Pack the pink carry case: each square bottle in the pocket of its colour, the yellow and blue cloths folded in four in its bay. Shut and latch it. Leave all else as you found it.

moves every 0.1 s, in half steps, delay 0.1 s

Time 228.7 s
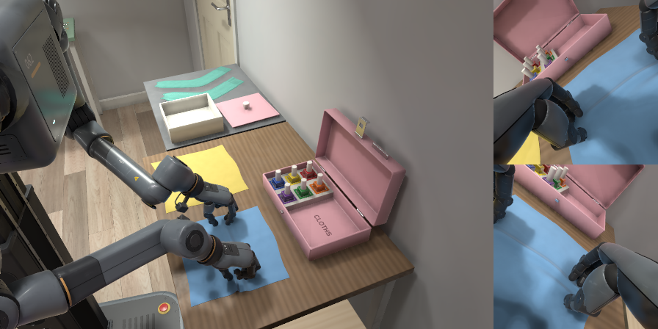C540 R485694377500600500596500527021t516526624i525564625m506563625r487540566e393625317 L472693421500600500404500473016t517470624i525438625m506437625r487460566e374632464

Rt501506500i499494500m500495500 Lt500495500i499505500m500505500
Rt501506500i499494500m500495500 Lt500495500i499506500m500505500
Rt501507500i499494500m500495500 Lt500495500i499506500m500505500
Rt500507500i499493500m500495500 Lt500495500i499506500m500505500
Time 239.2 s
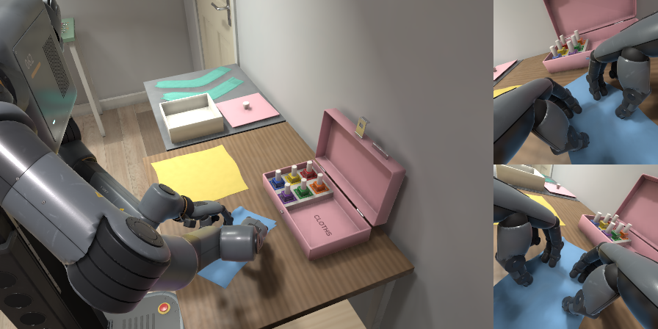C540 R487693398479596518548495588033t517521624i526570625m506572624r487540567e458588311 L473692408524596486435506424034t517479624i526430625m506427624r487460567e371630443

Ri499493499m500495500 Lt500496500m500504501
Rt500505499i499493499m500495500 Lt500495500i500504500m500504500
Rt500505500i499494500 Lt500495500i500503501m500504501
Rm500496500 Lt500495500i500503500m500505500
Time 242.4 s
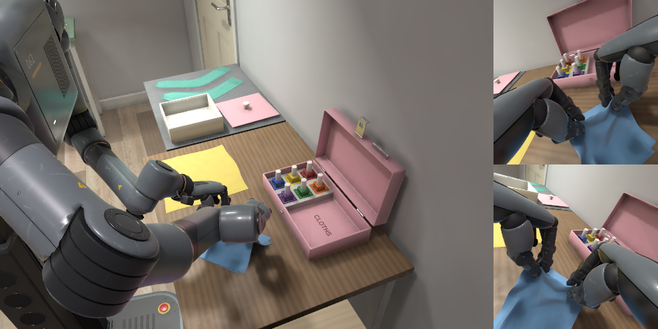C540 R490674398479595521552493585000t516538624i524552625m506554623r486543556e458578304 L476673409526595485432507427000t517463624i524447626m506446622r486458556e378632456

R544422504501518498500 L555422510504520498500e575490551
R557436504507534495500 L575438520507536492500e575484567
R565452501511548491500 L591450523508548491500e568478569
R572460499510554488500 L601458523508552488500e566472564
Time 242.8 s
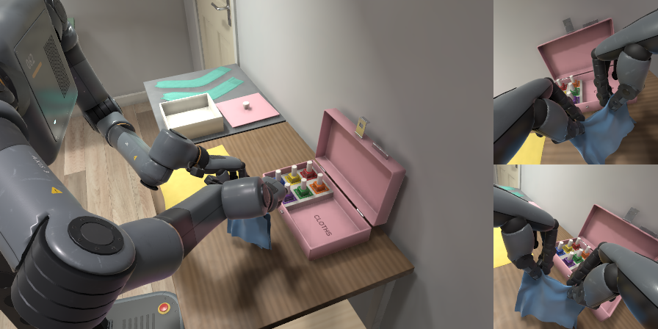C540 R501657399486595527567489573000t516538623i524552625m506554623r486543556e454574298 L490658412526595484419512442000t516462624i524448626m506446622r486458556e393630468

R579468500509552487500t505531485 L608464524507550485500e565466556
R586480508507542485500 L610476526506542484500e563464543
R593492514507530482500 L610488526504528483500e557468525
R598502518507514480500 L608500527506512481500e553476503
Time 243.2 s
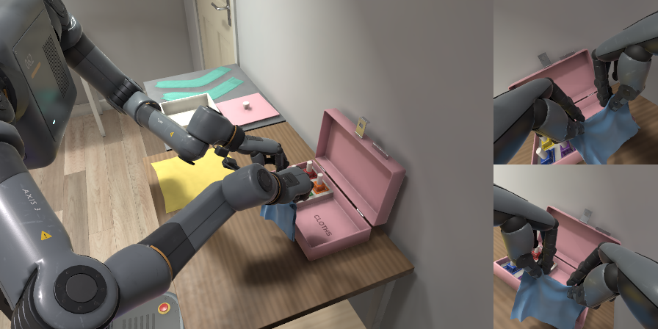C540 R520651400506594535586477546000t516538623i524552626m506554623r486543556e445592299 L513651416529594480406523474000t516462624i524448625m506446622r486458556e408623479

R598512521507504480500 L601510526506504481500e547482485
R592520521507502482500 L593518524506500481500e541484477
R583528523505500485500 L581528525504500483500
R574534524503500487500 L573534526503500487500
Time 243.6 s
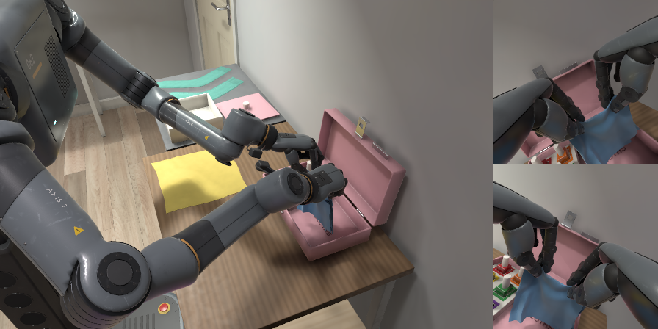C540 R544654405521590539584463541000t516538623i524552626m506554623r486543556e451603315 L537654422541590484410538479000t515462624i524448625m506446622r486458556e421617476

R569538525503500487500 L566540528503498490500
R563542522502500489500 L562544527503498490500
R536544513502500491500 L537544516502500491500
R491540498502502494500 L490542499
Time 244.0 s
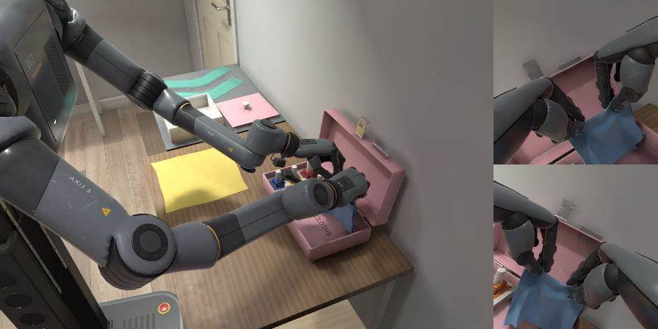C540 R557663410527587541581456540000t516538623i524552626m506554623r486543556e454608332 L551662426548587486413544480000t515462624i524448625m506446622r486458556e428615468

R456538486501502496500 L455540488501500496500e470522504
R445534482501500496500 L441538483e464524508
R448536481501500496500 L445540484e465522504
R455542482 L452546485501500498500e469520500
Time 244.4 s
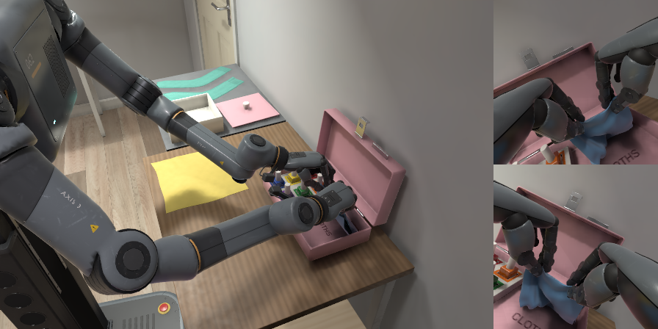C540 R546670406530586542579453539000t516538623i524552626m506554623r486543556e442617330 L540670423550586486414547480000t515462624i524448625m506446622r486458556e421619468

R461544485500500497500 L456548486e473518498
R464542487 L461546487501500498500e479514497
R465540488501500496500 L464544490500500497500
R472536489 L470542492500500497500
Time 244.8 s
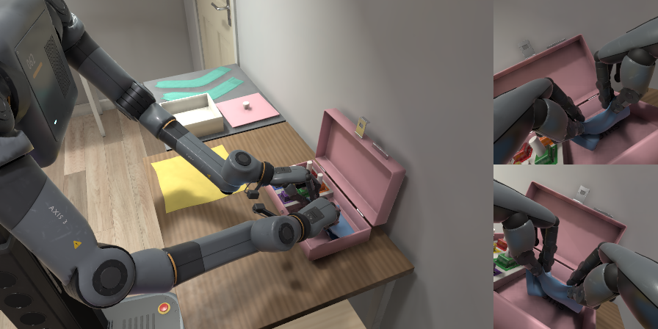C540 R538680403532585542578451539000t516538623i524552626m506554623r486543556e432623332 L532679420552585487415549480000t515462624i524448625m506446622r486458556e416622468

R480530493 L478534495501500498500
L489518498
hold
R500500500 L499504502
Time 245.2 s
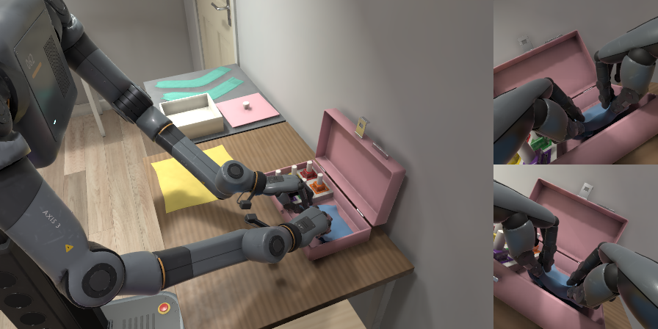C540 R536684402532585542578451538000t516538623i524552626m506554623r486543556e429625333 L530683419553584487416550480000t515462624i524448625m506446622r486458556e416623467

hold
R500498500t505528487i499482492m500492495r500500501 Lt505471486i499518492m500507496r500500501
R503498500t503512495i500496498m500502499r500499504 L500500503t503487494i500502499m500498500r500501504
R504496501t501491500i501513500m500514502r500500507 Lt502509499i501487500m500486502r500502508
Rt501482501i502518500m500518502r500498509 L502498501t501518500i502482500m500482502r500500507
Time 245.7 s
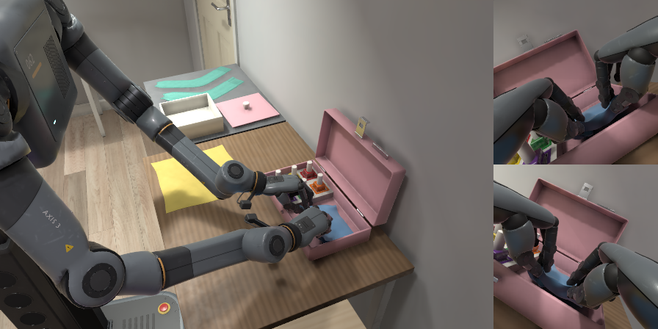C540 R536684402532585542578451539000t516538623i524553626m506555622r487542557e429625333 L530683419552584487415550480000t515462624i524447626m506445622r487458557e416623467

R502492501t501479501i502518500m500517502 L502494501t501522501i502482499m500483502r500500506
R500488503t500487500i501512499m500508500 L498486499t500513501i501488499m500491501r500501504
R499486502m500502500 L497480497m500498500
R498482499t500497500i500501499 L496474499
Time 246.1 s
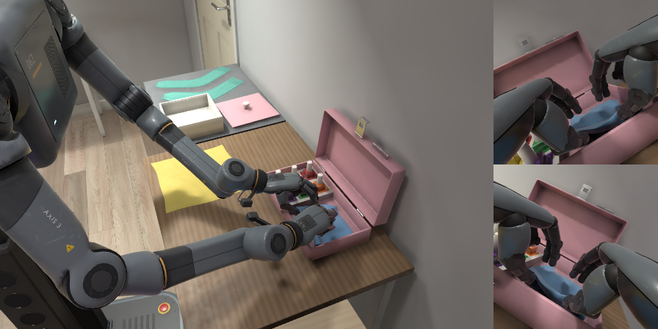C540 R536682403532585542578451539034t517522624i526572625m506574625r487540566e430625332 L530681420552584487415549480035t517479623i526428625m506426625r487459566e415623468

R498472499t500499500 L494460498t500499500
R496462499 L491440498
R492452501t500501500 L479434509500500503500
R485438503 L456446533501498508500e458504549
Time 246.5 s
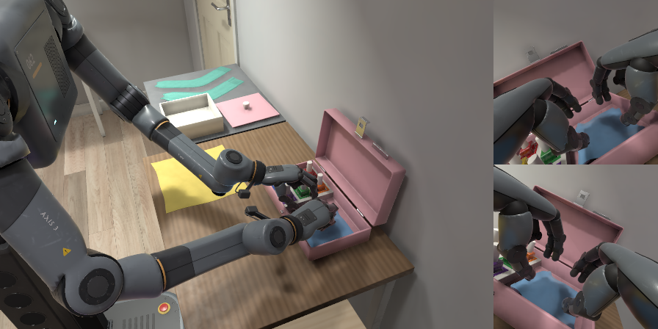C540 R536675402532585542578451539037t517519623i526573624m506573624r487540566e430623326 L528670419552585487415549480036t517480624i526427624m506427624r487460567e410625472

R467440514497500503500 L432466555502496513500e444502562
R442460537491502508500e491492471 L416486573504494517500e431500568
R422480554485506514500 L408498582504492520500e427494569
R411492564483506517500 L407500584503492521500e426484568
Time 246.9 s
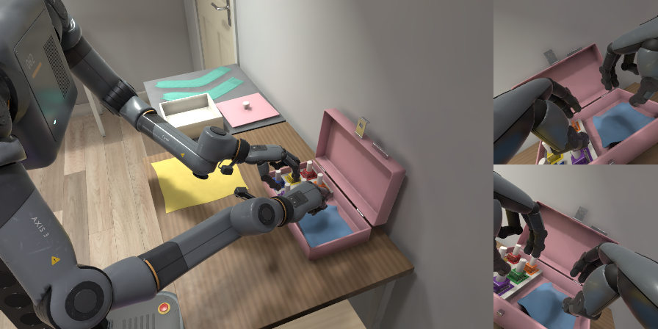C540 R528665406530587539580455539036t517520623i526573624m506573624r487540566e429621320 L515664430544589490412541479036t517479624i526427624m506427624r487460567e399625483

R409498567481506516500 L409500585503494521500e424476567
R410500565483506514500 L409502585503494521500e426468565
R408502564484506515500 L409502585503492521500e427460561
R407502565483506517500 L407502584503492521500e428452559
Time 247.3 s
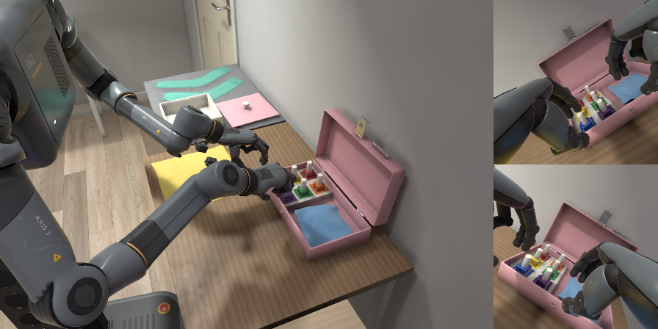C540 R505664421520595525587472540036t517520623i526573624m506573624r487540566e424625327 L491664451529596494407526474036t517479624i526427624m506427624r487460567e379617501

R409500567481506516500 L409502585504492520500e429442558
R410498565481506516500 L407502586504492520500
R410500565481506516500e492512567 L407502586503494521500
R410504565483506517500e512504563 L409502585503494521500
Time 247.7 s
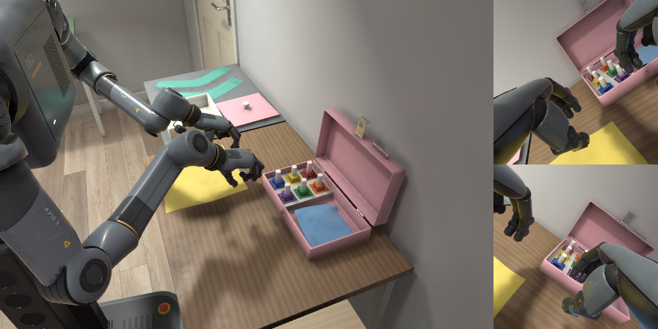C540 R487665433510599513591486538036t517520623i526573624m506573624r487540566e421628337 L473665468516599497406515470036t517479624i526427624m506427624r487460567e367607510

R413518562484504515500e510500562 L411510585503492518500
R418540556488504511500e490504557 L414528582503492518500
R430558548492502506500 L422552573504494514500
R445574537 L435576560
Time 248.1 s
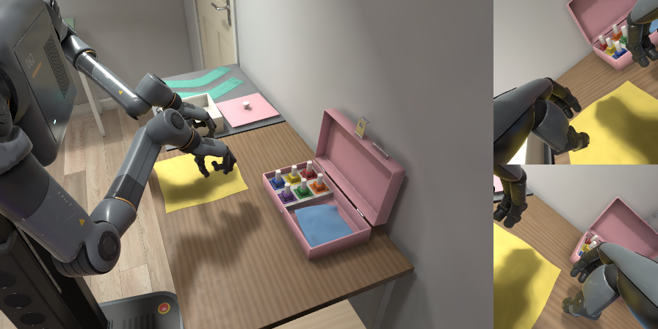C540 R467669447500600501594499535036t517520623i526573624m506573624r487540566e421629350 L453668486502600499406501466036t517479624i526427624m506427624r487460567e354589518

R458572527 L452580543
R470554516502500501500 L467564527500500500500
R482534508 L480540517
L492518506
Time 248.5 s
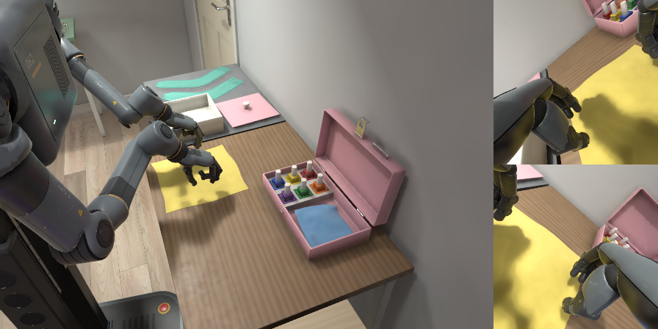C540 R457684453499600499594501535036t517520623i526573624m506573624r487540566e417630356 L441683496499600500406499465036t517479624i526427624m506427624r487460567e346589515

hold
hold
hold
R500510500 L500508500
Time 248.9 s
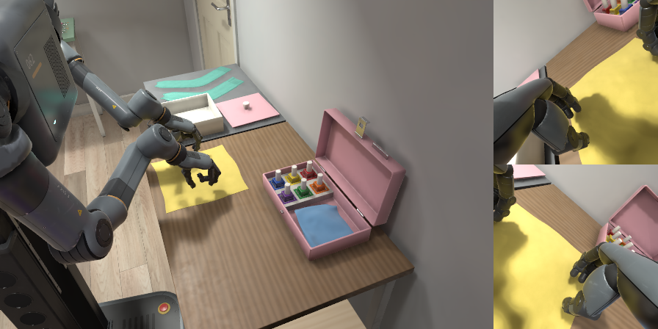C540 R457685453499600499594501535036t517520623i526573624m506573624r487540566e416630357 L440686497499600500406499465036t517479624i526427624m506427624r487460567e346590514

R500530500 L499526502
R498540499 L498536499
R498534499 L498532499
R500524500 L498522499
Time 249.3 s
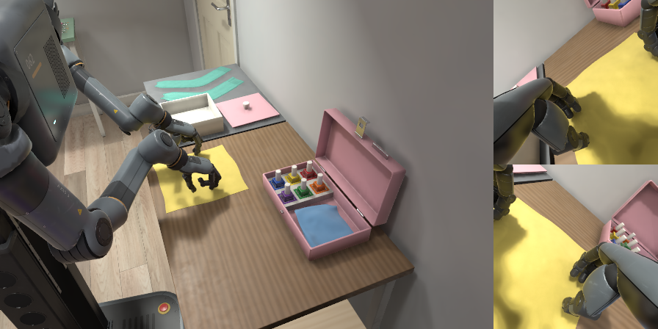C540 R456691453499600499594502535036t517520623i526573624m506573624r487540566e416630357 L440690497499600500406499465036t517479624i526427624m506427624r487460567e346594512

R500514500 L498512499
R500508500 L500508500
R500506500 L500506500
L500508500
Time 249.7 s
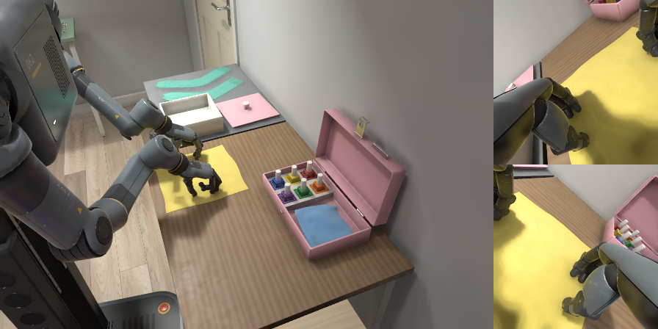C540 R457694453499600500594501535036t517520623i526573624m506573624r487540566e416630358 L440694497499600500406499465036t517479624i526427624m506427624r487460567e346596510

hold
R500508500i500501501 Lm500499501
Rm500501501 L499506502
Li500500501
hold
Rt500501500
Li500499500
Ri500502500 Lm500498500
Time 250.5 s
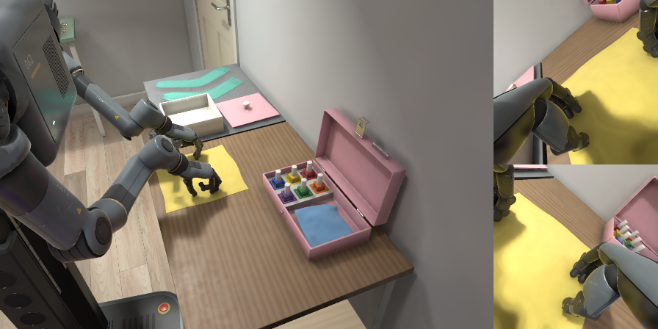C540 R457694454500600500594500535036t517520623i526572625m506573625r487540566e416630358 L440694497500600500406500465035t517479624i526428625m506428625r487460567e346597510

hold
R500506497m500502501 L499506502500500500500
Rt500501501i500502500 L499506502501500498500
hold
Li500499500
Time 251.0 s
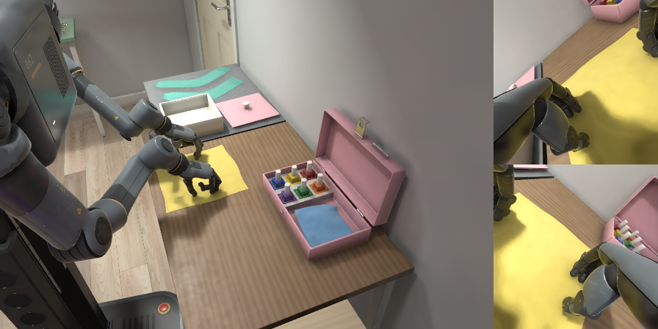C540 R456694453499600500594501535036t517521624i526574625m506573625r487540566e416630358 L440694497501600501406501465036t517480624i526427625m506426625r487460567e345597509

R501508498t500499499 L499508502m500501500
Rt500499499i500499500m500501500
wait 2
Rt500504500i500495500m500496500 Lt500495500i500505500m500505500
hold
Rm500495500 Lm500505500
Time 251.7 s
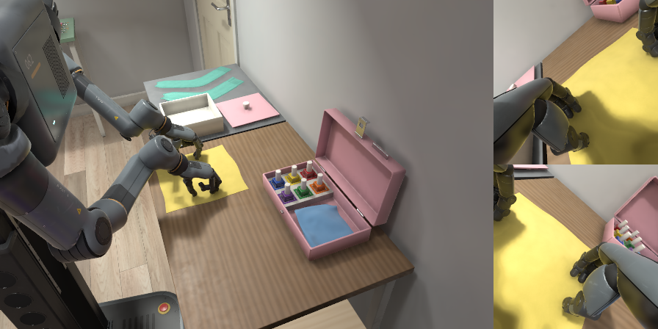C540 R456694453499600500594501535035t517521623i526573625m506573624r487540566e416630358 L440694496500600501406501465035t517479624i526427625m506428624r487460567e345597509

Rt500504500i500495500m500495500 Lt500495500i500505500m500505500
Ri500495500m500495500 Lt500495500i500505500m500505500
Rt500504500i500495500m500495500 Lt500495500i500505500m500505500
Rt500504500i500495500m500495500 Lt500494500i499505500m500505500
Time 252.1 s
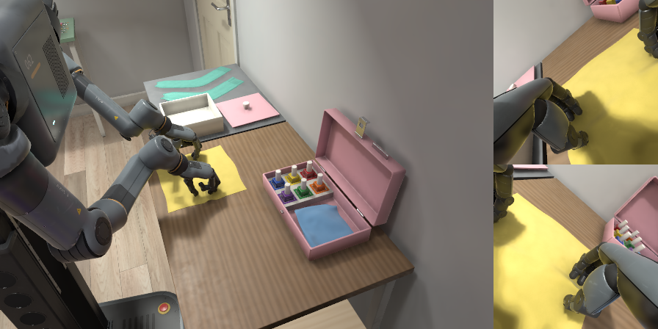C540 R456694453499600500594501535024t517526623i525567625m506566624r487540566e416630358 L440694496500600501406500465025t516477624i525434625m506435625r487460567e345597509

Ri500495500m500495500 Lt500494500i499505500m500505500
Rt500504500i499495500m500495500 Lt501498500i499506500m500505500
Rt500504500i499495500m500495500 Li499506500m500505500
Rt500504500i499495500m500495500 Li499506500m500505500
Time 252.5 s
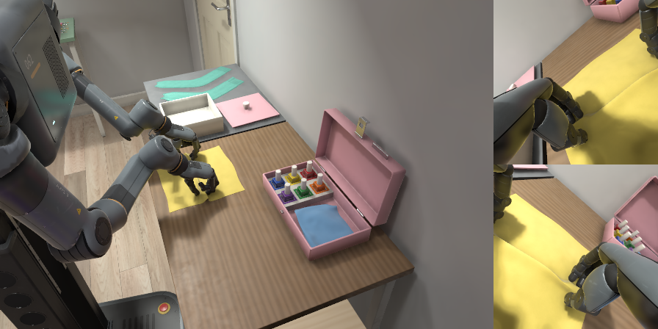C540 R456694453499600500594501535016t517529623i525562625m506560624r487540566e416630358 L440694496500600500406500465018t516474624i525440625m506440625r487460567e345597509

Rt500504500i499494500m500495500 Li499506500m500505500
Rt500505500i499494500m500495500 L499508502i499507500m500505500
Rt500505500i499494500m500495500 Li499507499m500505500
Rt500507500i499493500m500494500 Li499506499m500505500
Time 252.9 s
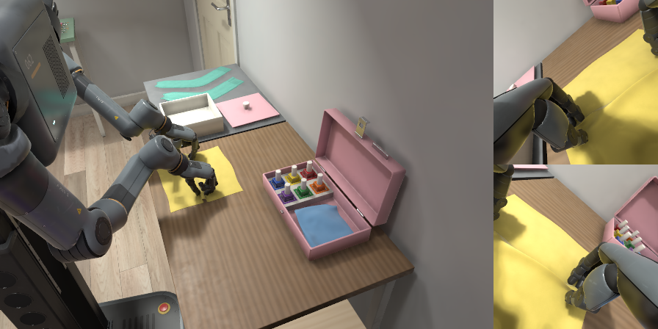C540 R456694454499600500594501535008t517531624i524557625m506556625r487540566e416630358 L440694496500600501406501465012t516475624i524446625m506446625r487460567e345597509

Rt500500499i499493499m500494500 Lt501492499m500502499
Rt501506498i500495498m500497498 Lt502480495i499508497m500506496r500500498
Rt502518494i499489496m500493496r500500498 Lt503469490i499512495m500511493r500500497
Rt504529489i499485494m500489493r500500497 Lt504468487i499513493m500513492
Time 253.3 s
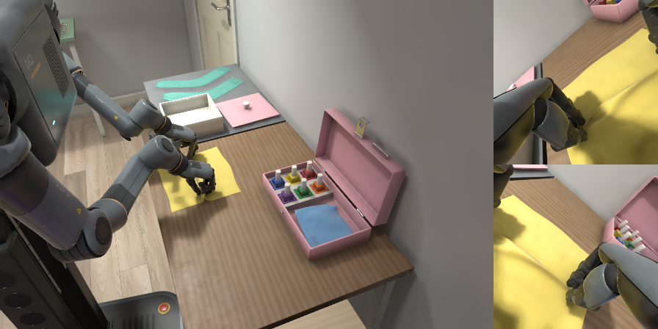C540 R456694454499600500594501535000t516535623i524551625m506549624r487540566e416630358 L440694496500600501406500465000t517468623i523454623m506452623r487460566e345597509

Rt504532486i499483492m500486492 Lm500511494r500500497
R501504498r500500497 L499502502i499514493m500510495r500500497
R501496498i499483492r500500497 L499496502r500500497
R501486498 L500486500t503472488m500509495r500500497
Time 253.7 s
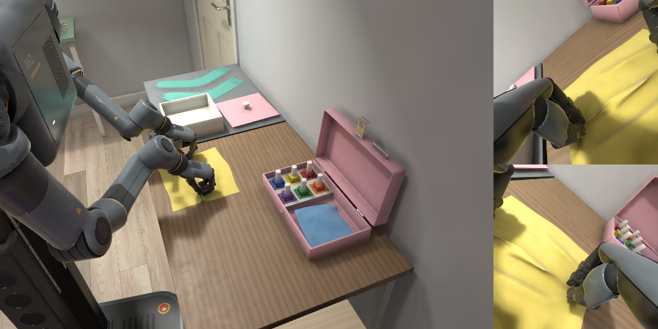C540 R456694454499600500594501535000t517538623i524551625m506549624r487540563e416630358 L440694496501600501406501465000t517465623i523453624m506456621r487460563e345597509

R501476498r500500497 L500476500t503471488m500509495r500500497
R501476498 L500476500
R500486497r500501497 L500486500t503471487r500499498
L500496500m500510494r500499498
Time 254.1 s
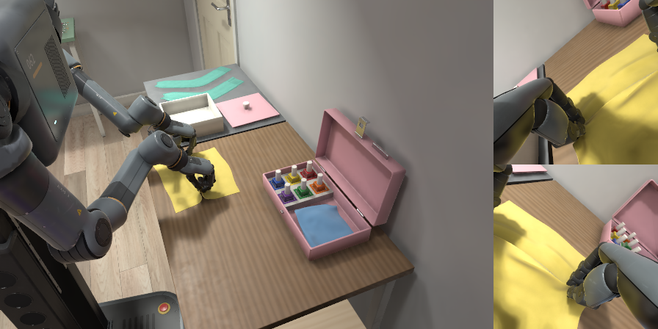C540 R457690453499600500594502535000t516538623i524551625m506549624r487540560e416630357 L440690497501600501406501465000t517464623i524452624m506457622r487460559e344594511

Rr500501498
Rr500501499 Lr500499499
Rr500501499
R500498500r500501499 Lr500498499
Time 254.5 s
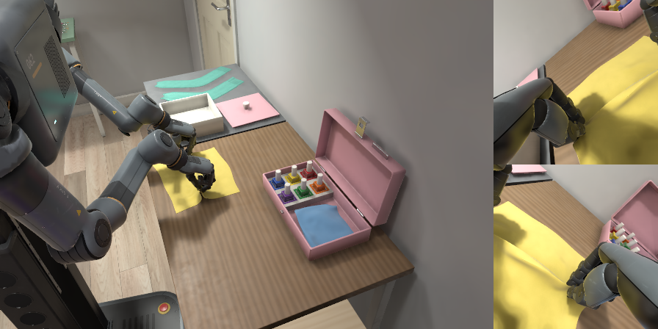C540 R457690453499600499594502535000t516538623i524551625m506549624r487542557e416630357 L440689497500600501406501465000t517464623i524452624m506458622r487458557e344594511

L499498502
R501496498 L499496504
R501496496 L499496504
R501496496 L499496502
